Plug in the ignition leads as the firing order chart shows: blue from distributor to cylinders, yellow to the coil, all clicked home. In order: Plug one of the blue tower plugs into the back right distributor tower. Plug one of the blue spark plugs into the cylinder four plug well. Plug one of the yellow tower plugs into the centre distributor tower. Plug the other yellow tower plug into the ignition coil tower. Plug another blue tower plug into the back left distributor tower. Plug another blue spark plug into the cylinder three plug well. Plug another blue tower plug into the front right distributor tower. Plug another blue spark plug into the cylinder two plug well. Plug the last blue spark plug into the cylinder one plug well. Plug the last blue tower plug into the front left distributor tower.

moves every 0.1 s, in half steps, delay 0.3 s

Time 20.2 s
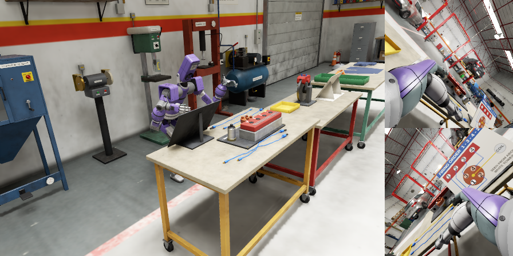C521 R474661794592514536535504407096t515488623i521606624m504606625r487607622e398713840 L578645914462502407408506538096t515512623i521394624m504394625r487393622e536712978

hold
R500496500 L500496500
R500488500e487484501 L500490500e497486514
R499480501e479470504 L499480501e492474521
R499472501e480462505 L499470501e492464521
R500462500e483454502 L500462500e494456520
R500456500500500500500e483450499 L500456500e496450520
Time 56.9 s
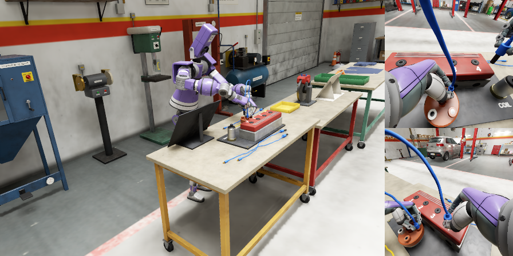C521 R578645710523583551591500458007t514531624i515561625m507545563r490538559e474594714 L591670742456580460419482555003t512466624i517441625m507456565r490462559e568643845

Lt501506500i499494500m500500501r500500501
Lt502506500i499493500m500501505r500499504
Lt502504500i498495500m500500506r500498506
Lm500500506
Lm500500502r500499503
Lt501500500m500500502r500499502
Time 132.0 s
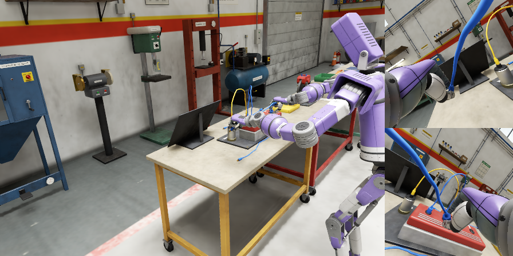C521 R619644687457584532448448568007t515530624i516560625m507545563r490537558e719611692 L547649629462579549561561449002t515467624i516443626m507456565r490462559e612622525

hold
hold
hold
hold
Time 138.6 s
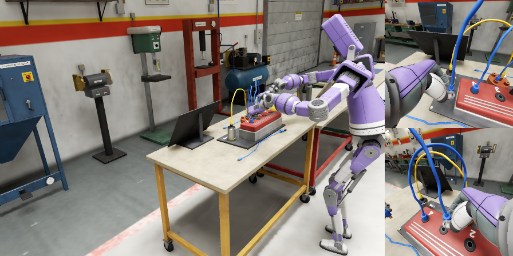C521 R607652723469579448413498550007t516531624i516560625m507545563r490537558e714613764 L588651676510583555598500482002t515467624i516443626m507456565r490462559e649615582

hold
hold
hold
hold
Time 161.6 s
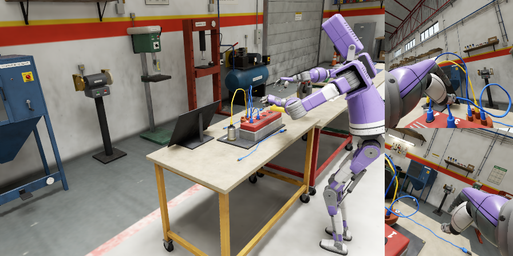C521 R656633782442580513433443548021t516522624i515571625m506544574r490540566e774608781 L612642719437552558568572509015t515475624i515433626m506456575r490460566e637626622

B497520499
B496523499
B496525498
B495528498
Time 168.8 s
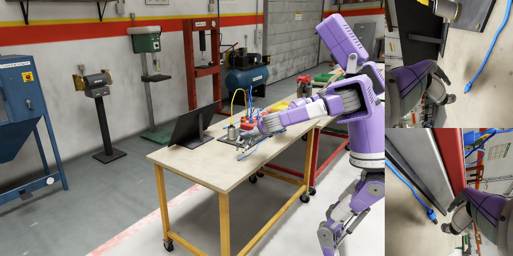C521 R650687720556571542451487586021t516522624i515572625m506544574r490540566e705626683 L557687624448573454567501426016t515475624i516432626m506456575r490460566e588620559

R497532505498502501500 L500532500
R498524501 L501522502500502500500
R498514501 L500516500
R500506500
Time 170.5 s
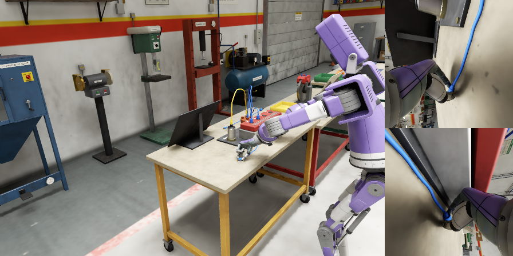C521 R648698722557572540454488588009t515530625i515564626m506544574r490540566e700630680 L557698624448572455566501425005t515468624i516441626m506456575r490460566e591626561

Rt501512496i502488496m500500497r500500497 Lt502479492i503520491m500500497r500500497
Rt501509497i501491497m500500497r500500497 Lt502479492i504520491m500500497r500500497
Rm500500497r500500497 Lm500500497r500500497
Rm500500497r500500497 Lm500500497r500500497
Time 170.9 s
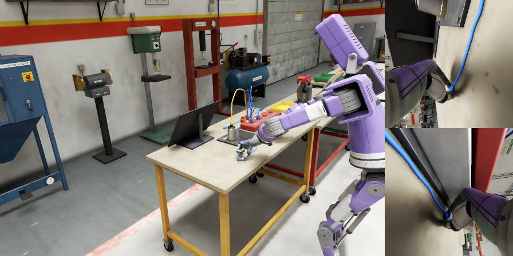C521 R648698722557572540454488588007t515532624i516562625m507544571r490541563e700630680 L557698624448572455566501425002t515467624i516443625m506456572r490460563e591626561

Rm500500497r500500497 Lm500500497r500499497
hold
Rm500500497r500501497 Lm500500497r500499498
hold
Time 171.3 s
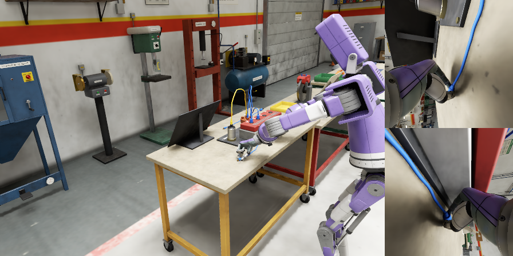C521 R648698722557572540454488588007t515531624i515562625m507544568r490541560e700630680 L557698624448572455566501425002t515466624i516443625m506456568r490460559e591626561

Rm500500497 Lm500500497r500499498
Rm500501498r500501499
hold
hold
Lm500499499r500502501
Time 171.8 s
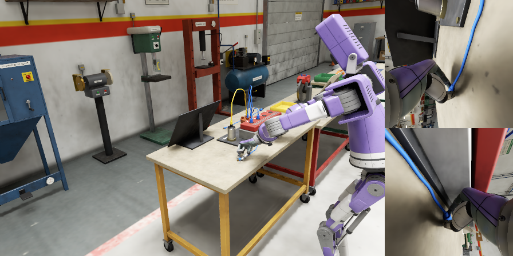C521 R648698722557572540454488588008t515531624i515562625m507545563r490542556e700630680 L557698624448572455566501425002t515466624i516443625m507456564r490458556e591626561

hold
Lr500502501
Lr500502501
Lr500502501
Lr500502501
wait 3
Rt500509498r500498501
hold
Rr500498501
Rr500498501
Rr500498501
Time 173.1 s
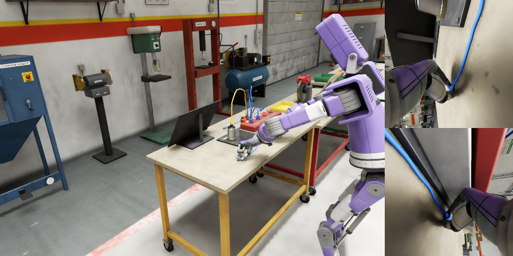C521 R648698722557572540454488588008t515531624i515562625m507545563r490541557e700630680 L557698624448572455566501425003t515466624i516443625m507455563r490462558e591626561

Rr500498501
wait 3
R499480496497498503500 L501480502504498499500
R498460491494496505500 L504458502507496496500
R501440489491494508500 L507440505512494495500
R501430486486494512500 L511432507515492493500e480466483
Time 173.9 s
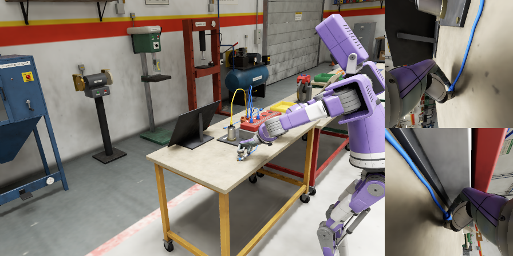C521 R648697722557572540454488588008t514531624i515562625m507545563r490538558e701629680 L557698624448573455566501425003t515466624i516443625m507455563r490462558e590625561

R499420490482492516500 L519428513521490490500e483466486
R499418496477488517500 L528436521525488489500
R498422501474488519500e554448523 L536444530527488488500
R500430506473488521500 L541454533528488487500
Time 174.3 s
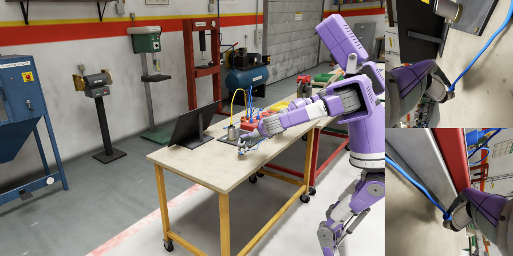C521 R648684719549579536450491586008t514531624i515562625m507545563r490538558e710622686 L559684625454579461570506429003t515466624i516443625m507455563r490462558e586618557

R499432508473488521500 L545456535530488485500
R501434510476486521500 L545460535530488485500
R501432510474486522500 L545458535531486487500
R501436510473488521500 L547460534531486487500e503500513
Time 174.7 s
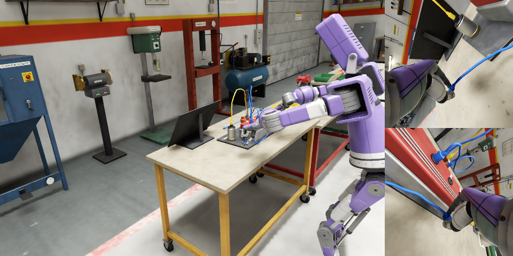C521 R647669719536590526444498583008t514531624i515562625m507545563r490538558e719614689 L567674631463589473576512436003t515466624i516443625m507455563r490462558e586617557

R501434510473488521500 L548460535530488485500
R501436510474488522500 L545460535530488485500
R499434511474488522500 L545460535531488487500
R499436508476486521500 L545462535531488487500
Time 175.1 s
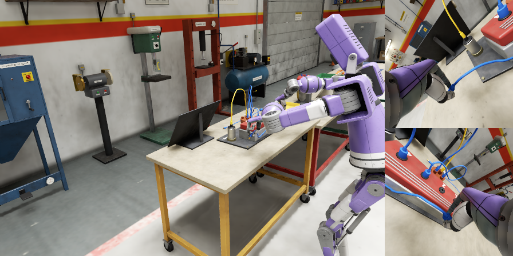C521 R647654720517598508434505575008t514531624i515562625m507545563r490538558e731605690 L579664641476597494584518449003t515466624i516443625m507455563r490462558e587618559

R499436508474486522500 L545462535530488485500e510506521
R499438511473488521500 L547462534530488485500
R499438511473488521500 L547460534531488487500
R499438508474486522500 L547462534531488487500
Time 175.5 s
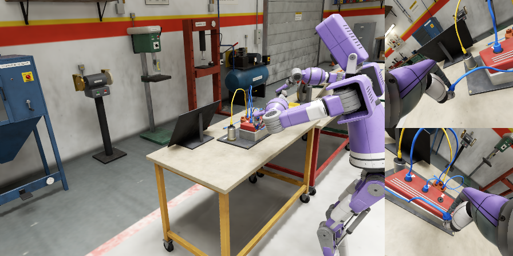C521 R646639722501600490426507567008t514531624i515562625m507545563r490538558e736600690 L590655649487598515591518462003t515466624i516443625m507455563r490462558e589620563

R499436508474486522500e490488503 L545462535531486487500
R498438510476488521500e481488506 L548462535531488487500
R498442510474488519500e475492505 L547464534531488487500
R498442510474488519500 L546466532530488485500
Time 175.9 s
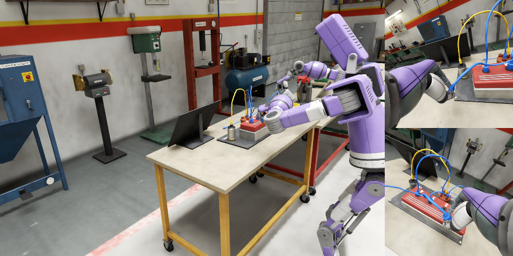C521 R645625723487594470419507558008t514531624i515562625m507545563r490538558e734598690 L600646657494593537596516475003t515466624i516443625m507455563r490462558e593623569

R498452507480490517500 L539472527524490488500
R500466506486492512500 L528478521518494493500e514502520
R500484503492496506500 L513490510509496498500
hold
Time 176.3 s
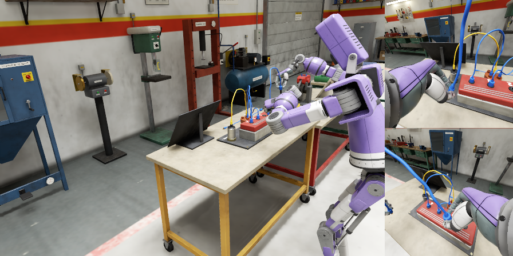C521 R644613724478585453413505550008t514531624i515562625m507545563r490538558e730597691 L609639665499584554598510486003t515466624i516443625m507455563r490462558e597626574

L500500500500500500500
hold
hold
hold
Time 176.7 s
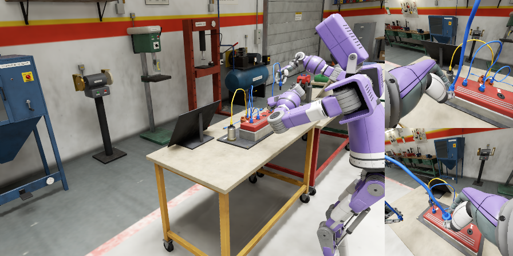C521 R644608725474581447411502546008t514531624i515562625m507545563r490538558e727596692 L613636668500579561599508490003t515466624i516443625m507455563r490462558e599626577

hold
hold
hold
B500503503
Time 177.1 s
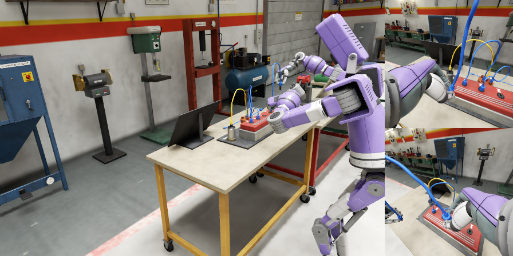C521 R644608725475581447411503546008t514531624i515562625m507545563r490538558e727596692 L613636668500579561599508490003t515466624i516443625m507455563r490462558e599626577

B499507506
B499510509
R499498496 B499513511
B499516514
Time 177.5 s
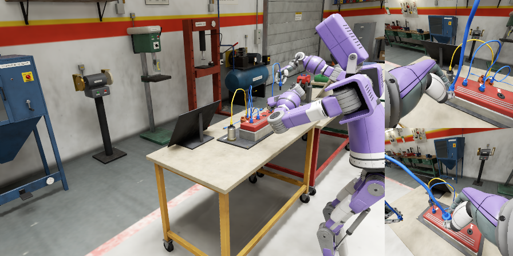C521 R643608724475581447411503546008t514531624i515562625m507545563r490538558e725596691 L613636667499579561599508490003t515466624i516443625m507455563r490462558e598626575

B498519516
L499500498 B498522519
B498524522
B498526524
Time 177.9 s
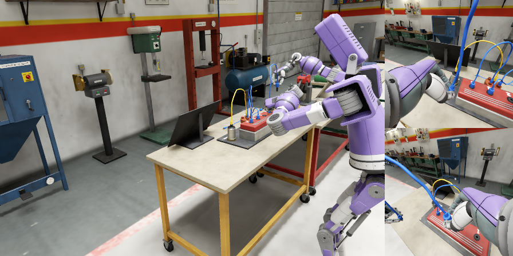C521 R634608717477581446409503542008t514531624i515562625m507545563r490538558e717596686 L605636658497579561599508494003t515466624i516443625m507455563r490462558e594626565

B497529526
B497531527
B497533529
B496535531
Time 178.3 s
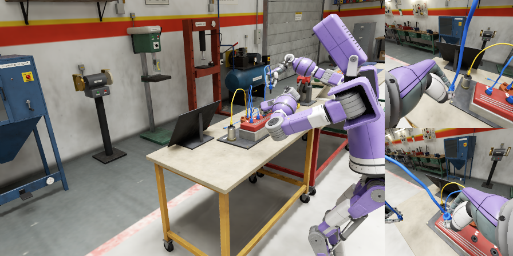C521 R618608703481581444407503536008t514531624i515562625m507545563r490538558e702596677 L593636642493579561600508501003t515466624i516443625m507455563r490462558e589626548

B496536532
B496536532
B496537533
B496538534
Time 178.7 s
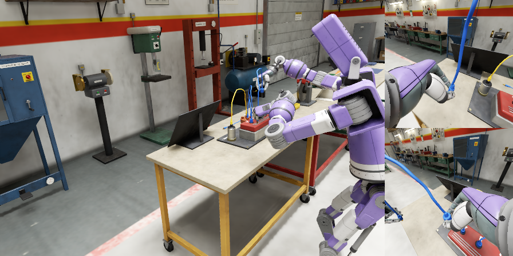C521 R598608682486581443404503527008t514531624i515562625m507545563r490538558e683596664 L579636619487579560599508510003t515466624i516443625m507455563r490462558e583626525

B496539534
B496539534
B496538534
B496537533
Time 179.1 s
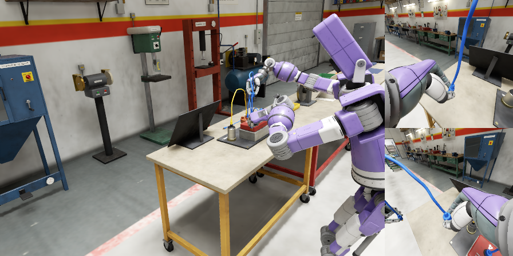C521 R581608660491581442402503519008t514531624i515562625m507545563r490538558e670596652 L568636597482579558598508519003t515466624i516443625m507455563r490462558e580626505

L501500502 B497536532
B497534531
B497534530
B497533528
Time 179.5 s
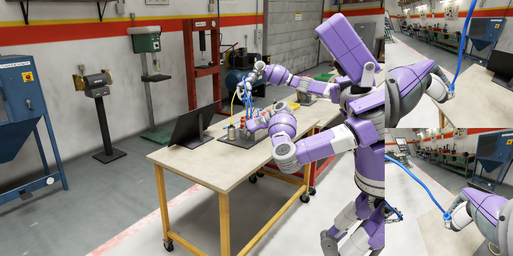C521 R563608633497581441400503508008t514531624i515562625m507545563r490538558e652596635 L557636568476579556595508529003t515466624i516443625m507455563r490462558e579626479

B497531527
B497527525
B497525523
B498523520
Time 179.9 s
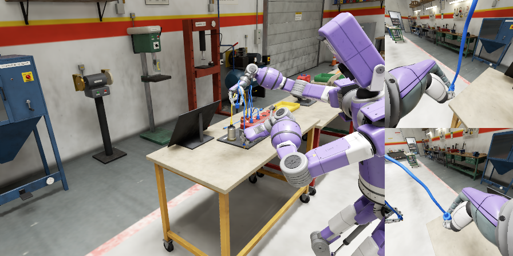C521 R548608604503581441400503498008t514531624i515562625m507545563r490538558e636596614 L549636539470579553592508539003t515466624i516443625m507455563r490462558e580626451

B498521518
B498517515
B499514513
B499511510
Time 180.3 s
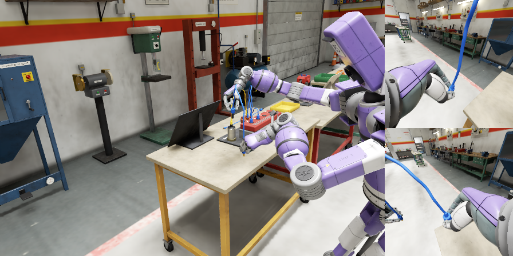C521 R541608585507581442400503491008t514531624i515562625m507545563r490538558e628596601 L545636521467579551589508545003t515466624i516443625m507455563r490462558e583626435

B500508507
B500505504
hold
B504502500
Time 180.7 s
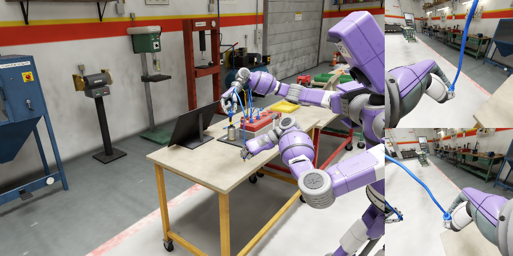C521 R537608576509581442401503488008t514531624i515562625m507545563r490538558e624596595 L544636511465579550587508548003t515466624i516443625m507455563r490462558e584626428

B511505499
B519510498
B525514498
B531517497
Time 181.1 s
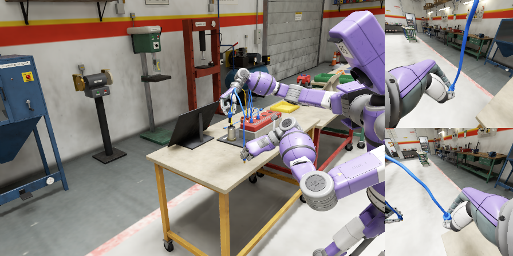C521 R536608573509581442401502487008t514531624i515562625m507545563r490538558e622596593 L543636509465579550587509548003t515466624i516443625m507455563r490462558e582626426

B537520497
B542523496
B547526496
B551528496
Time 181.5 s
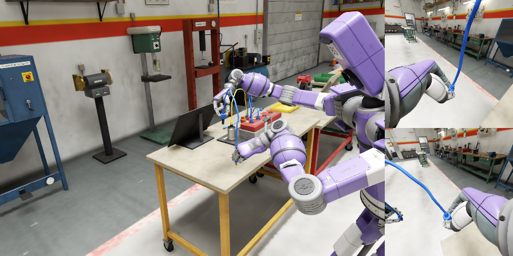C521 R524608568509581442401502488008t514531624i515562625m507545563r490538558e609596587 L531636504465579550587508548003t515466624i516443625m507455563r490462558e568626420

B555529496
B558531495
B559532495
B560533494
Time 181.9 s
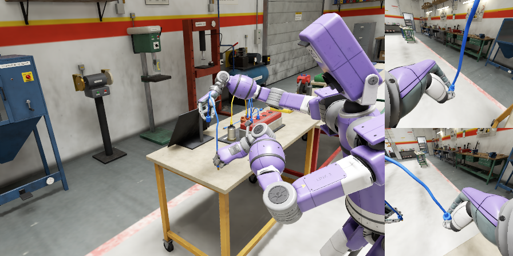C521 R503608560508581442401502489008t514531624i515562625m507545563r490538558e587596577 L509636495466579550588508547003t515466624i516443625m507455563r490462558e544626410

B561533494
B562533495
B560532495
B558531495
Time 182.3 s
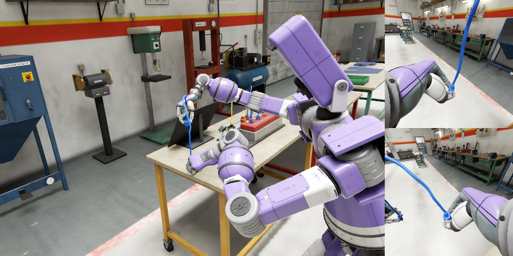C521 R477608550507581441400503491008t514531624i515562625m507545563r490538558e561596566 L482636485467579551589508545003t515466624i516443625m507455563r490462558e515626400

B557531495
B553529496
B549526496
B546525496
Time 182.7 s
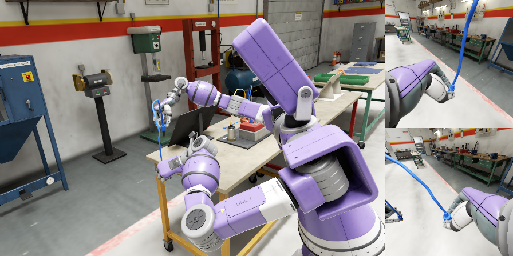C521 R451608540507581441400503492008t514531624i515562625m507545563r490538558e535596555 L454636475467579552590508544003t515466624i516443625m507455563r490462558e487626390

B540521496
B534518497
B528515498
R504498501500500500500 B522512498
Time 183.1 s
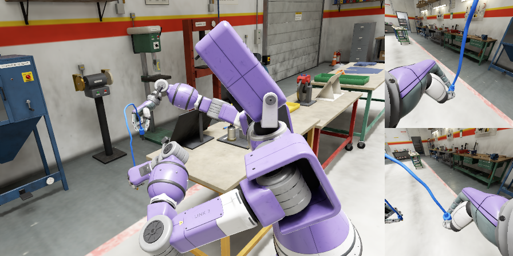C521 R431608533506581441400503494008t514531624i515562625m507545563r490538558e519596548 L434636469468579552590508543003t515466624i516443625m507455563r490462558e469626384

B515509498
B508505499
hold
B503500499
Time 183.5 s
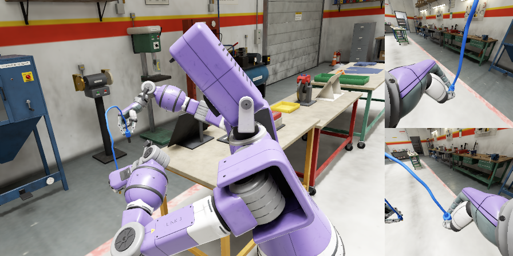C521 R418608529506581441400503494008t514531624i515562625m507545563r490538558e506596543 L421636464469579552590508542003t515466624i516443625m507455563r490462558e455626379

B506500497
B511500494
B515501492
B519501491
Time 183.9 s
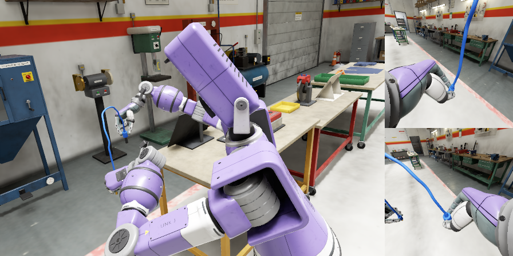C521 R416608529505581441400503495008t514531624i515562625m507545563r490538558e504596543 L419636464469579552591508542003t515466624i516443625m507455563r490462558e452626379

B522501489
B525501487
B529502485
B533502483
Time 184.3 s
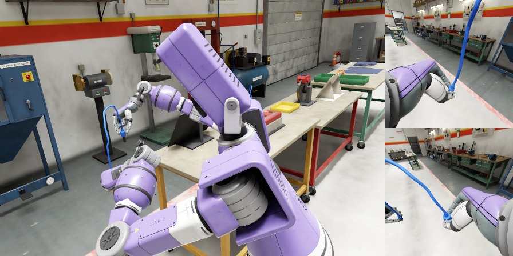C521 R412608532504581441400503497008t514531624i515562625m507545563r490538558e499596544 L413636468470579553592508539003t515466624i516443625m507455563r490462558e443626382

B536501481
B538501479
B542501478
B545501476
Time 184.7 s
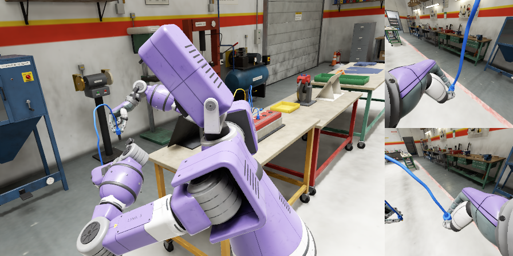C521 R404608540501581441400503502008t514531624i515562625m507545563r490538558e492596548 L401636475473579555593508535003t515466624i516443625m507455563r490462558e427626389

B549501474
B552502473
B555502472
B556502471
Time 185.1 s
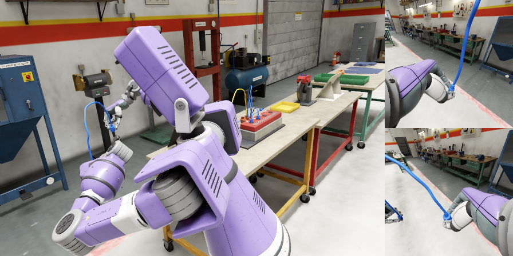C521 R395608550497581441400503508008t514531624i515562625m507545563r490538558e484596552 L389636485476579556595508529003t515466624i516443625m507455563r490462558e411626396

B559501469
B562501467
B563501466
B564502466
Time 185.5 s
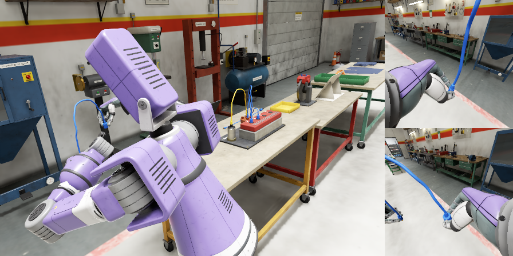C521 R381608567492581442402503518008t514531624i515562625m507545563r490538558e469596561 L369636503482579558598508520003t515466624i516443625m507455563r490462558e378626415

B566502465
B568501464
B570501464
B571501463
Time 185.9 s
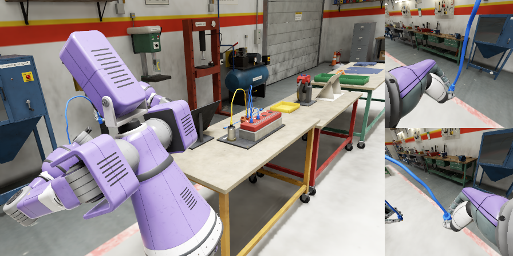C521 R371608584486581443404503527008t514531624i515562625m507545563r490538558e459596569 L352636522487579560599508511003t515466624i516443625m507455563r490462558e357626430

B572501462
B573502462
B574502461
B573501461
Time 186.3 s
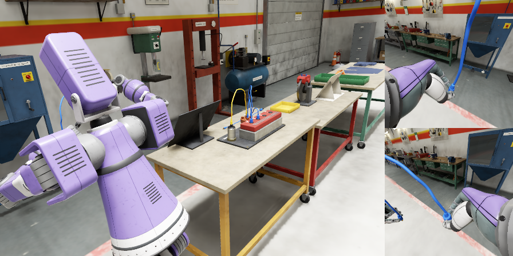C521 R359608606480581445407503538008t514531624i515562625m507545563r490538558e445596581 L334636547494579561600508499003t515466624i516443625m507455563r490462558e328626455

B574501461
B575501460
B575501461
B575501461
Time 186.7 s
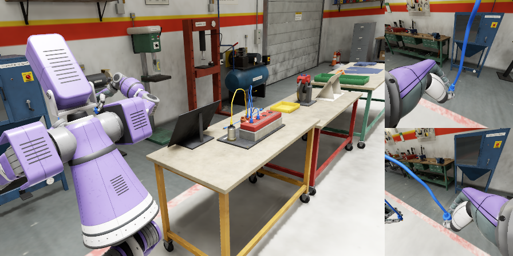C521 R349608634473581448413503550008t514531624i515562625m507545563r490538558e430596600 L316636579502579561599508486003t515466624i516443625m507455563r490462558e295626493

B575502461
B573502462
B572501462
B571501462
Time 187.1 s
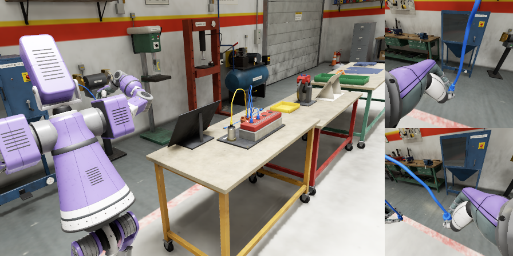C521 R344608661466581452420503560008t514531624i515562625m507545563r490538558e419596617 L304636610510579560596508474003t515466624i516443625m507455563r490462558e273626527

B571501462
B568501464
B567502465
B565502466
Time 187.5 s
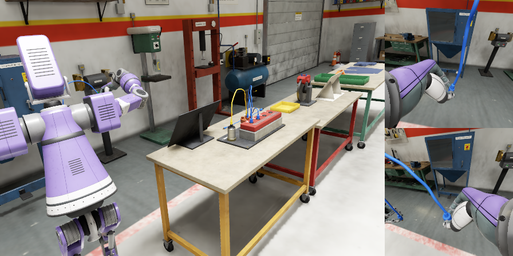C521 R342608683462581455427503568008t514531624i515562625m507545563r490538558e413596630 L297636636516579559593508464003t515466624i516443625m507455563r490462558e259626553

B565502466
B562501467
B558501470
B555501471
